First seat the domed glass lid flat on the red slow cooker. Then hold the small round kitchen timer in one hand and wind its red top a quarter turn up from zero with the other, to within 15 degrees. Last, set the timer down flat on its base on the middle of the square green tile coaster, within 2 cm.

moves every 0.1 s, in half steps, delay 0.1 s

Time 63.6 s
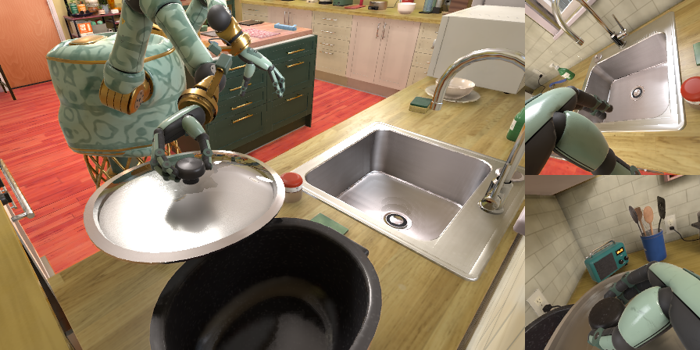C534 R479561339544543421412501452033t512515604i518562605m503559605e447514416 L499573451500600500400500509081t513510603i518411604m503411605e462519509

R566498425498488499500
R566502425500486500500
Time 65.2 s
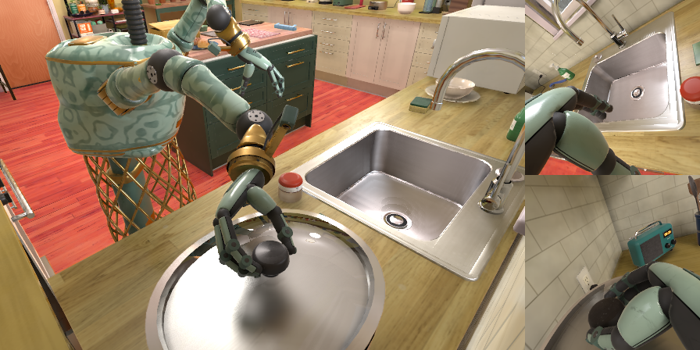C534 R502570310554542427419501441033t513515604i517563605m502559605e458540394 L499572451500600500400500509081t513510603i518411604m503411605e462519509

R492518509
R493516507
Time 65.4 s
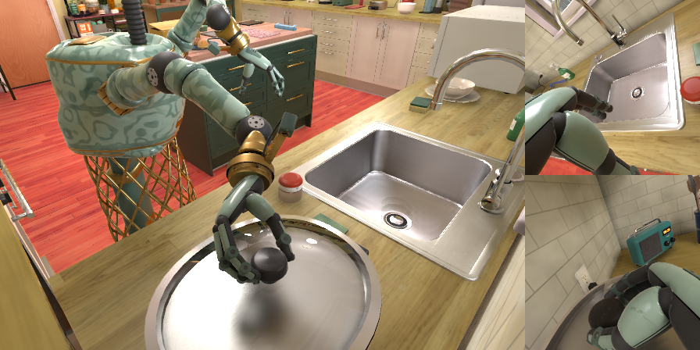C534 R502572310554542427419502441033t512515604i517563605m502559605e458541394 L499572451500600500400500509081t513510603i518411604m503411605e462519509

R493510507
hold
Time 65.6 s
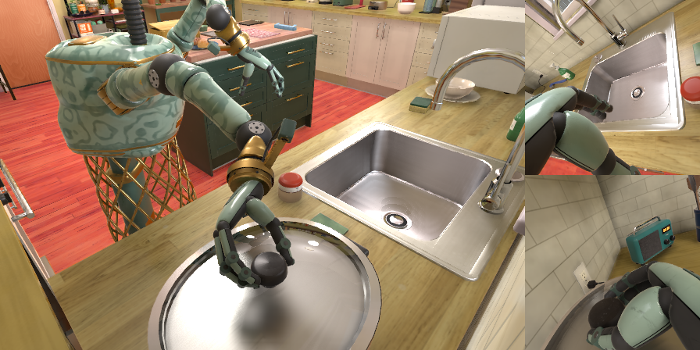C534 R502573310554542427419502441033t513515604i518563605m502558605e459542394 L499572451500600500400500509081t513510603i518411604m503411605e462519509

hold
hold
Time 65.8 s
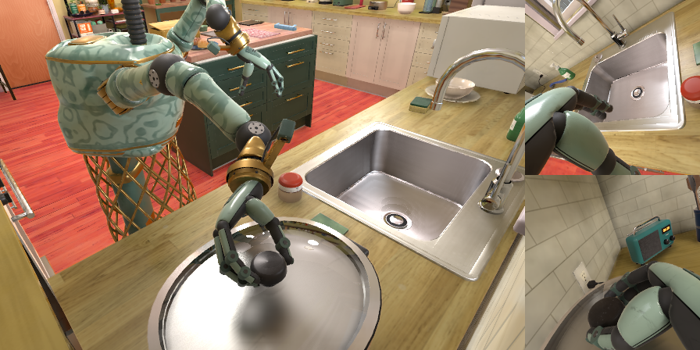C534 R502573310554542427419501441032t514515604i518563605m503558605e459542393 L499572452500600500400500509081t513510603i518411604m503411605e462519509

Rt502527492m501495498
R496506502t501513497i499490498m501498499
